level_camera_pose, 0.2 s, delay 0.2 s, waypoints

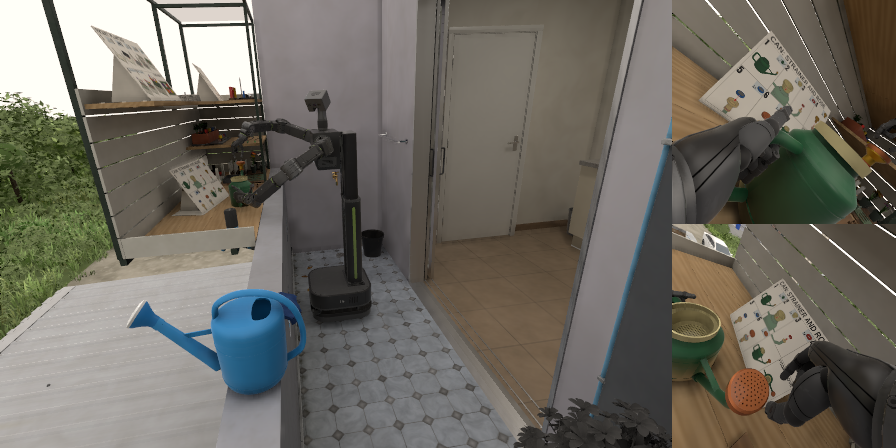R -662 322 2278, 0 100 -7, -84 -3 -55, 20, tips 13 17 104, 13 62 105, 5 37 61, -8 34 55, -18 33 49. L -594 495 2000, -10 -1 100, 100 1 10, 0, tips 57 -79 67, 19 -36 49, 4 -35 44, -10 -35 44, -24 -39 53. Base. Camera 594, -2 34 94, 100 5 0
R334581819500600493416497445020t500500500i500500500m500500500r500500500l500500500 L351624750490499600600501510000t500500500i500500500m500500500r500500500l500500500 B500500500

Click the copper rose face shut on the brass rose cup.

R334580820500600500424500434020t500499500i500501500m500500501l500500501 L351624750491500600600500509000t497498500i500498498m500497499r500499498l500500498
